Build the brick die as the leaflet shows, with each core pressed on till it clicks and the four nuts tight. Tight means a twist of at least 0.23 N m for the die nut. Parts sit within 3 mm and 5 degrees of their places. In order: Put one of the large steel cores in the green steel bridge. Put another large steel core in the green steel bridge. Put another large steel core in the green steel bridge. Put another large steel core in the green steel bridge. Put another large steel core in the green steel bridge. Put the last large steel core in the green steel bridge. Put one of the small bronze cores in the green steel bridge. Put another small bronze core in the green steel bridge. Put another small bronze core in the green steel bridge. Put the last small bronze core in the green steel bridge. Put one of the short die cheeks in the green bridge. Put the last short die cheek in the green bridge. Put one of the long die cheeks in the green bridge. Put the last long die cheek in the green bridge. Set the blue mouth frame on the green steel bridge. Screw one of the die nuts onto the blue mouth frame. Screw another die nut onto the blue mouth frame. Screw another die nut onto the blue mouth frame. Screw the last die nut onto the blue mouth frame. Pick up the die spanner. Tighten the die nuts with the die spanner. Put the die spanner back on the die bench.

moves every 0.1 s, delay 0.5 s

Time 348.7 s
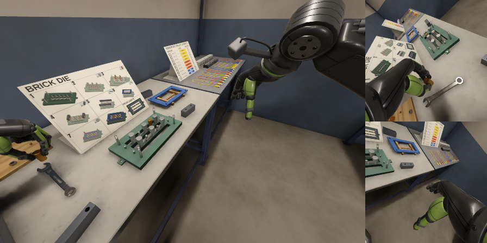C538 R546552340500600500500500600096t515488623i521606624m504606625r487607622l472604602e611534289 L403575310499600500439499421011t515466624i524441626m506439625r490457556l478458551e367561230

L550498545501520500500
L550500544501520499500
L550500544501520499500
L550500544500520499500e548491561
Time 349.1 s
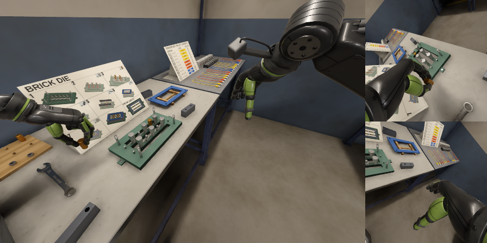C539 R546552340500600500500500600096t515488623i521606624m504606625r487607622l472604602e611534288 L426575325500600499418499443011t515466624i524441626m506439625r490457556l478458551e369544251

L550501543500520499500e555496558
L549504542501520500500e561504554
L541514535501518500500e556512542
L531523525501515500500
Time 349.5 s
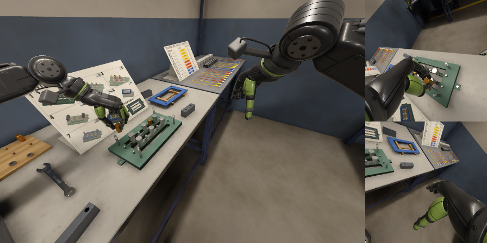C539 R546552340500600500500500600096t515488623i521606624m504606625r487607622l472604602e611534288 L447575345500600499404499471011t515466624i524441626m506439625r490457556l478458551e383533278

L516523513501508500500t502480493
L505519504
L499511500501500499500
hold
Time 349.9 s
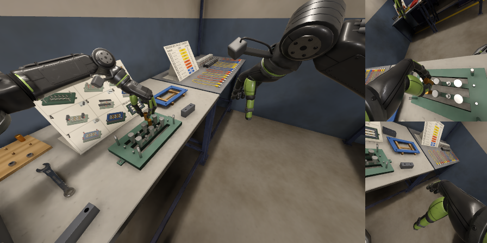C539 R546552340500600499500501600096t515488623i521606624m504606625r487607622l472604602e611534288 L466578363500600498400500501010t515466624i524441626m506439625r490457556l478458551e408534301

hold
hold
hold
hold
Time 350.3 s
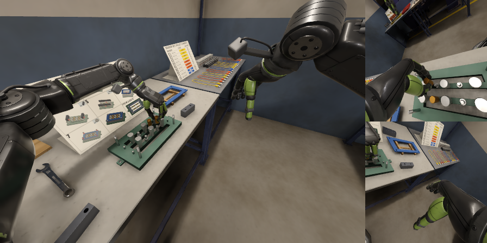C539 R546552340500600500500500600096t515488623i521606624m504606625r487607622l472604602e611534288 L471586367500600499400500508010t514466624i524442626m506439625r490457556l478458551e414539306

L498500498
hold
hold
hold
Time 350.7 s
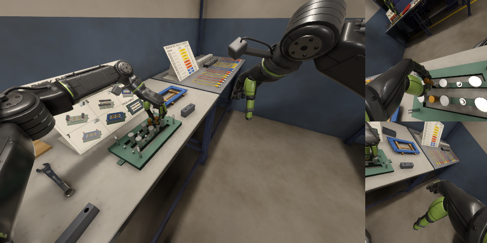C539 R546552340500600500500500600096t515488623i521606624m504606625r487607622l472604602e611534288 L471586367500600499400500508010t514466624i524442626m506439625r490457556l478458551e414539306

L498502498497500498500
L497505498494500497500
L498506499
L500506499499500499500
L499508499
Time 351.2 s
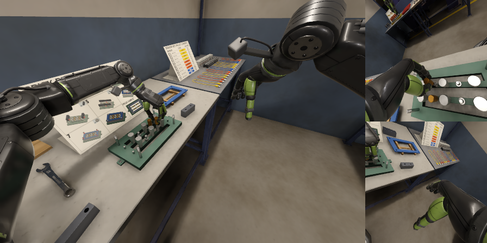C539 R546552340500600499500501600096t515488623i521606624m504606625r487607622l472604602e611534288 L470587367500600499400500508010t514466624i524442626m506439625r490457556l478458551e413540305

L499509499
L500510499
L500509499
L499508499
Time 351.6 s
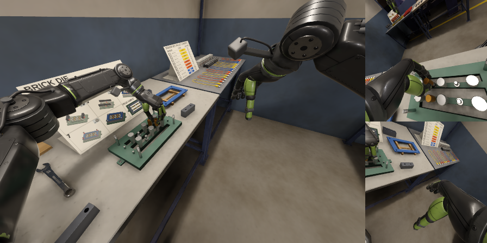C539 R546552340500600499500501600096t515488623i521606624m504606625r487607622l472604602e611534288 L470589366503600494400504508010t514466624i524442626m506439625r490457556l478458551e414543306

L499510499e502502502
L499511499
hold
L499506499
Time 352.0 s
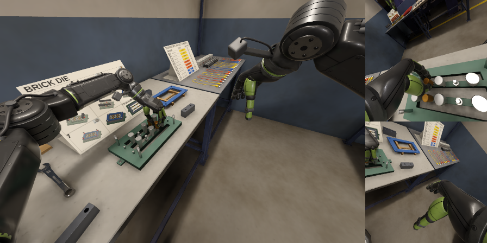C539 R546552340500600500500500600096t515488623i521606624m504606625r487607622l472604602e611534288 L470593366504600494400504508010t514466624i524442626m506439625r490457556l478458551e414545307

L499502499
L499499499
L499498499
L499497499
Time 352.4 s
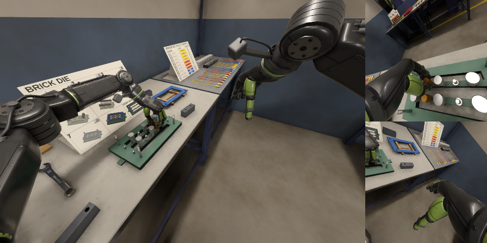C538 R546552340500600500500500600096t515488623i521606624m504606625r487607622l472604602e611534288 L470594367504600495400505508010t514466624i524442626m506439624r490457556l478458551e414545307

hold
hold
L500498499t501490497i499506498m500505498
Lt500501500i500501500m500501500
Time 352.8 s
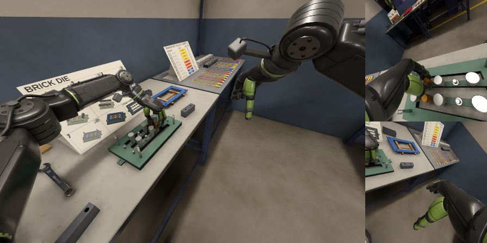C539 R546553340500600499500501600096t515488623i521606624m504606625r487607622l472604602e611534288 L470594366504600494400504508010t514466624i524442626m506439625r490457556l478458551e414544307

Lt500502500i500498500m500498500
Lt500504500i500496500m500496500
Lt500508500i501488500m500490500r500501502l500501501
Li500488499m500491500r500503503l501502505
Li499494499m500497500r500502506l500501504
Lt501501500i499500499r500501504l501502504
Li499502500l500501504
